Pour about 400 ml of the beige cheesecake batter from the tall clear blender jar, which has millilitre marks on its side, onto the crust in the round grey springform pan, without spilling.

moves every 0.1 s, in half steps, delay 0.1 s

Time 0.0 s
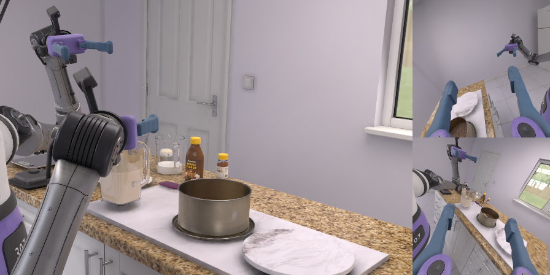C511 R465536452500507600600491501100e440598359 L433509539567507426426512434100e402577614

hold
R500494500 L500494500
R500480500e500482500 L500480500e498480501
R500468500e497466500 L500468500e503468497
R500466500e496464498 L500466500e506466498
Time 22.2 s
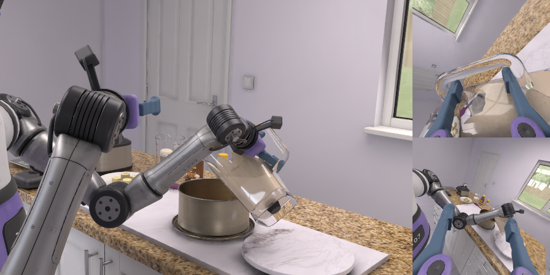C511 R465529453500507600600492501100e440591359 L543568556556541572543560433080e450595521

L482486516475500487500
L486486512478500490500
L488486508483500493500
L490488501
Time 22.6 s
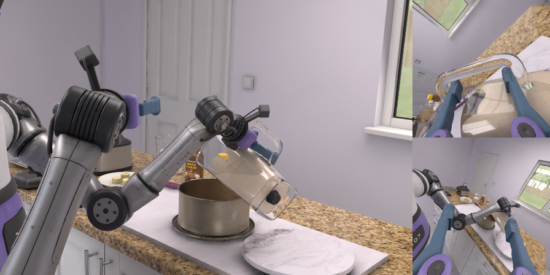C511 R465529453500507600600492501100e440591359 L540567561563546563548541423080e448598520

hold
hold
hold
L495490497493500501500
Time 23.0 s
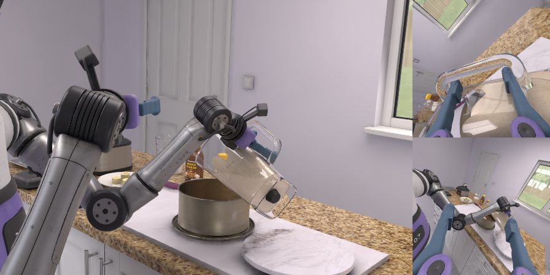C511 R465529453500507600600492501100e440591359 L540567561563546563548541422080e448598520

hold
hold
hold
hold
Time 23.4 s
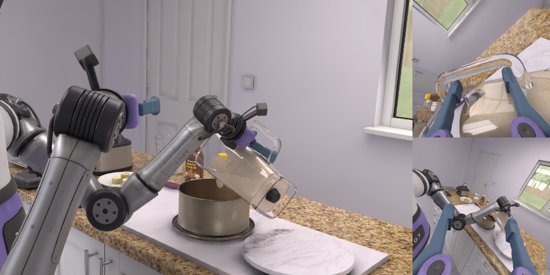C511 R465529453500507600600491501100e440591359 L540567561563546563548540422080e448598520

hold
hold
hold
hold
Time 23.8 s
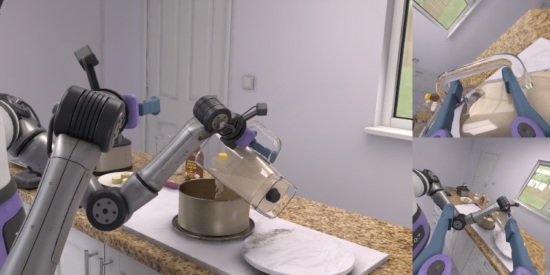C511 R465529453500507600600491501100e440591359 L540567561563546563548540422080e448598520

hold
hold
hold
hold
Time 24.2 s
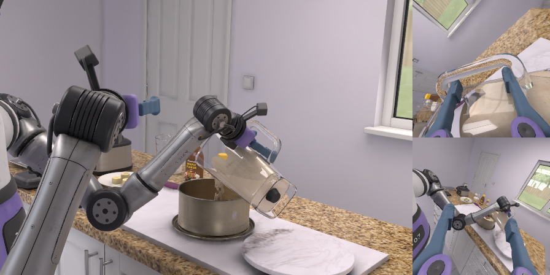C511 R465529453500507600600491501100e440591359 L540567561563546563548540422080e448598520

hold
hold
hold
hold
